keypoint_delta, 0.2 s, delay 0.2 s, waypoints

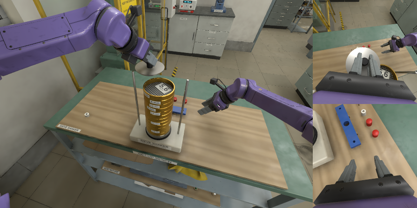R 238 513 506, -49 82 30, 51 0 86, 55. L -22 236 473, 45 70 55, 77 0 -63, 21. Base. Camera 1434, 0 69 72, 100 0 0

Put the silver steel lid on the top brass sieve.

R500499500500501501501500500 L533510420486500509518500483 B500500500
